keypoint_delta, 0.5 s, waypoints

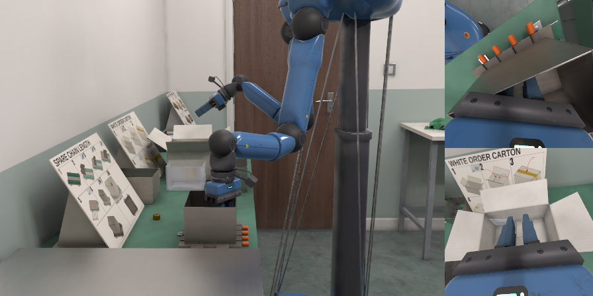R -107 245 2041, -82 57 -6, -7 0 100, 19. L -3 451 1208, 0 100 0, -67 0 -74, 22. Base. Camera 512, 0 19 98, 100 1 0

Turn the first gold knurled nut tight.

R500500501500501499499501499 L499499500508501537491501465 B500500500
